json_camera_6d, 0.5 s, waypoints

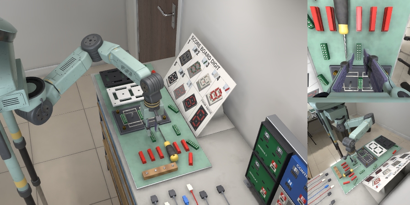R -6 112 1434, 0 74 67, -94 23 -25, 26. Base. Camera 1115, 0 -74 -67
{"arm": {"position": [-0.006, 0.112, 1.434], "rotation": [0.338, 0.635, -0.695, -0.941, 0.229, -0.249], "gripper": 0.026}, "base": [0.000, 0.000, 0.000]}

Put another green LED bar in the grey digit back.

{"arm": {"position": [-0.007, 0.135, 1.456], "rotation": [0.338, 0.635, -0.695, -0.941, 0.229, -0.249], "gripper": 0.027}, "base": [0.000, 0.000, 0.000]}
